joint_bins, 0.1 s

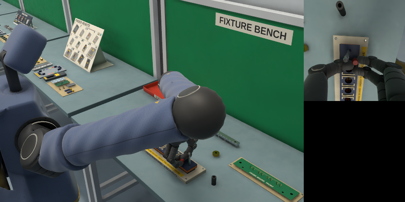R joints 135 50 -128 134 -70 18 -19, 555 -282 48, 0 0 -100, -99 -13 0, 1, tips 0 -13 157, 15 16 160, -15 6 157. Torso joints 467. Base. Camera -38 -1177 927, 41 77 -49, 87 -50 -5

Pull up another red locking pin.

128 128 128 128 128 128 128 0 128 128 128 128 128 128 128 128 128 128 128 128 128
